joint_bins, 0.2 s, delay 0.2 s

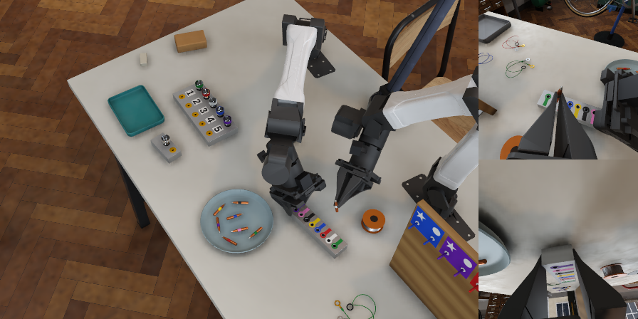R joints 51 51 57 50 64 -48, 364 146 16, -13 53 -84, -97 -25 -1, 40. L joints 56 -11 143 49 149 -102, 311 231 120, 70 49 -51, 46 -87 -19, 5. Camera 764 709 1162, -24 -53 -81, -89 45 -2

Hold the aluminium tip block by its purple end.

128 126 129 130 128 129 102 128 128 128 128 128 128 0
